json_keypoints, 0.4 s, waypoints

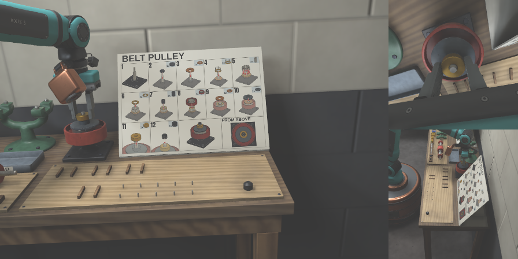R 695 241 111, 0 0 -100, 59 -81 0, 37. Camera 195 -633 418, 69 63 -36, 66 -75 -5
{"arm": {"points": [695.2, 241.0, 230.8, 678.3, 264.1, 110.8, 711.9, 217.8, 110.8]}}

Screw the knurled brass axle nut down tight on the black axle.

{"arm": {"points": [695.6, 240.4, 231.7, 660.5, 249.6, 111.8, 730.3, 230.8, 111.7]}}
